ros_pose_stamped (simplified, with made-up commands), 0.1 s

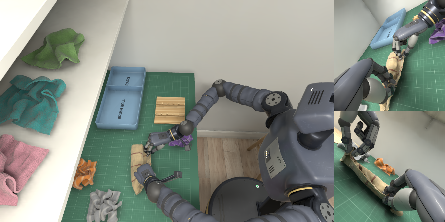R 625 -118 809, 52 24 -82, 78 25 57, 0, tips 15 41 125, 24 52 126, 6 52 126, -10 42 56, -22 41 51. L 610 20 851, 3 -19 -98, -54 82 -18, 0, tips 15 -41 123, 23 -55 124, 6 -54 124, -10 -43 56, -22 -42 51. Base. Camera 513 447 1840, 3 -63 -78, -100 -4 0
right_pose: {position: {x: 0.6248, y: -0.1182, z: 0.8085}, orientation: {x: 0.554, y: 0.777, z: 0.260, w: 0.147}}
right_gripper: {position: 0.0000}
right_thumb: {thumb_x: 0.0151, thumb_y: 0.0407, thumb_z: 0.1253}
right_index: {index_x: 0.0241, index_y: 0.0521, index_z: 0.1260}
right_middle: {middle_x: 0.0058, middle_y: 0.0518, middle_z: 0.1261}
right_ring: {ring_x: -0.0099, ring_y: 0.0419, ring_z: 0.0564}
right_little: {little_x: -0.0217, little_y: 0.0414, little_z: 0.0511}
left_pose: {position: {x: 0.6099, y: 0.0196, z: 0.8508}, orientation: {x: 0.281, y: -0.955, z: 0.095, w: 0.010}}
left_gripper: {position: 0.0000}
left_thumb: {thumb_x: 0.0154, thumb_y: -0.0413, thumb_z: 0.1226}
left_index: {index_x: 0.0228, index_y: -0.0551, index_z: 0.1243}
left_middle: {middle_x: 0.0059, middle_y: -0.0540, middle_z: 0.1242}
left_ring: {ring_x: -0.0104, ring_y: -0.0426, ring_z: 0.0560}
left_little: {little_x: -0.0218, little_y: -0.0415, little_z: 0.0507}
base: {forward: 0.0000, left: 0.0000, turn_left: 0.000}

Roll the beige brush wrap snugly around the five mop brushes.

right_pose: {position: {x: 0.6259, y: -0.1183, z: 0.8143}, orientation: {x: 0.559, y: 0.775, z: 0.257, w: 0.144}}
right_gripper: {position: 0.0006}
right_thumb: {thumb_x: 0.0161, thumb_y: 0.0546, thumb_z: 0.1207}
right_index: {index_x: 0.0220, index_y: 0.0446, index_z: 0.1232}
right_middle: {middle_x: 0.0054, middle_y: 0.0450, middle_z: 0.1227}
right_ring: {ring_x: -0.0099, ring_y: 0.0429, ring_z: 0.0554}
right_little: {little_x: -0.0214, little_y: 0.0416, little_z: 0.0509}
left_pose: {position: {x: 0.6112, y: 0.0186, z: 0.8517}, orientation: {x: 0.283, y: -0.954, z: 0.094, w: 0.009}}
left_thumb: {thumb_x: 0.0158, thumb_y: -0.0462, thumb_z: 0.1208}
left_index: {index_x: 0.0223, index_y: -0.0523, index_z: 0.1233}
left_middle: {middle_x: 0.0055, middle_y: -0.0515, middle_z: 0.1232}
left_ring: {ring_x: -0.0106, ring_y: -0.0429, ring_z: 0.0556}
left_little: {little_x: -0.0213, little_y: -0.0415, little_z: 0.0507}
